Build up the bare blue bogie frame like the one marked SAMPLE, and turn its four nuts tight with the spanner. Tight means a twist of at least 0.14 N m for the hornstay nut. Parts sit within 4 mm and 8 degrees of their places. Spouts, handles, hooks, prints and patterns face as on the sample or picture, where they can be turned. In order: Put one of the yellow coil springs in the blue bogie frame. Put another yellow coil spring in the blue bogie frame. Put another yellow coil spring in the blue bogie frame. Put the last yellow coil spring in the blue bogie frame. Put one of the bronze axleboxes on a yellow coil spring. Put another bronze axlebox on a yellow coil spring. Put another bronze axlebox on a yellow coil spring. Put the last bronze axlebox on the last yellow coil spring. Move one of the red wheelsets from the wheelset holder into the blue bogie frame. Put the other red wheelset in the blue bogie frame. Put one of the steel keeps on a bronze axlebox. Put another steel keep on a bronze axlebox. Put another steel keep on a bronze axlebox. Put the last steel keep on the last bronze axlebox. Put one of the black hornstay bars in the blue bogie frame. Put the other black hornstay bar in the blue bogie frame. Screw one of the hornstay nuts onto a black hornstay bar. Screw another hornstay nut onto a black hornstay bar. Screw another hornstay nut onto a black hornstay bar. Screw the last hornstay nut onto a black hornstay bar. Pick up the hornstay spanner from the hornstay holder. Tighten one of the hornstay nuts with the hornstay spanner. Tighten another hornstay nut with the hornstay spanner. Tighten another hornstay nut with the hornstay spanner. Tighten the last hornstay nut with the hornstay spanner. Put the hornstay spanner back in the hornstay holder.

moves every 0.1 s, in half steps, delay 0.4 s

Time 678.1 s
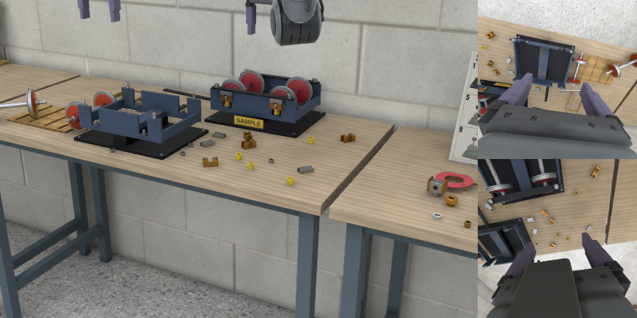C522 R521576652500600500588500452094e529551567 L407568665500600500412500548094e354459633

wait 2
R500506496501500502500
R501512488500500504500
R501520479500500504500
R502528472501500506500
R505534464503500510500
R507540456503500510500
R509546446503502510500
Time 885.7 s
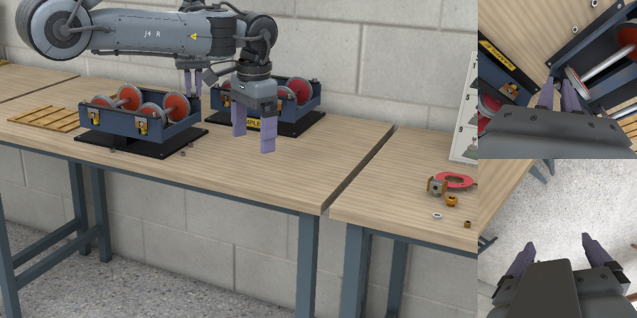C522 R507604528500600500551500414094e430537482 L468625676500600499402500481018e424499701

L500500500500396500500
L500500500501396502500
L500500500501396502500e492508497
L500500500500398500500
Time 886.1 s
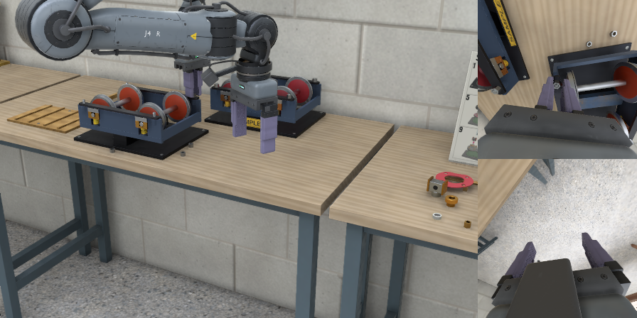C522 R507604528500600500551500414094e430537482 L468625676500600499439500421018e421501700

L501500502500398500500
L500500500501396502500
L502500499501396502500
L500500500500398500500
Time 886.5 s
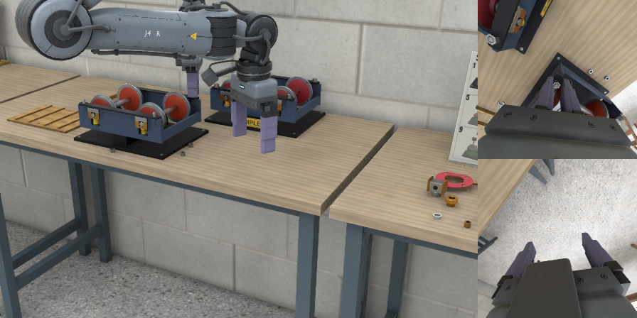C522 R507604528500600500551500414094e430537482 L468624676500600500513500401018e418503700

L498500501500396500500e492506497
L498500501501396502491
L502500499500396500500
L500500500500412500500
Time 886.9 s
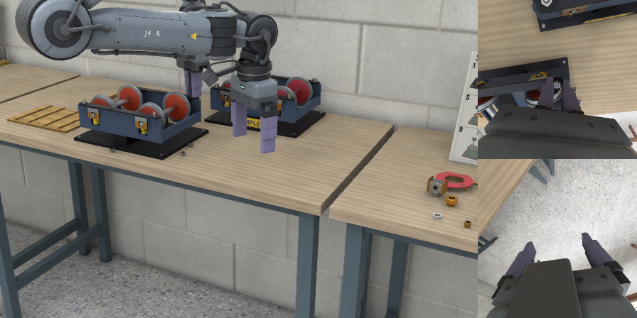C522 R507604528500600500551500414094e430537482 L468625676500600499579500439018e415506698

L500500500500486500500
L500500500500564500500
L500500500500600500500
L500500500500606500500e516488505
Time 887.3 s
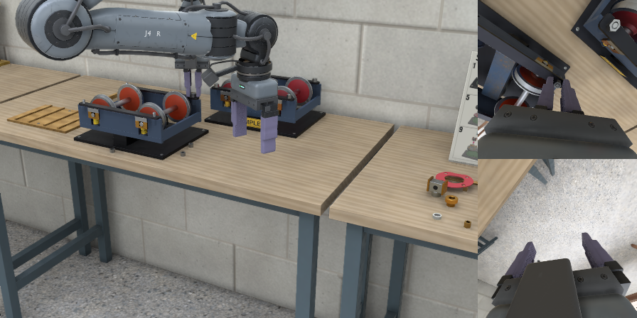C522 R507604528500600500551500414094e430537482 L468625676500600499600500508014e413508698

L500500500500606500500
L500500500499608498500
L500500500499608498500
L499500498499606498500e516486505
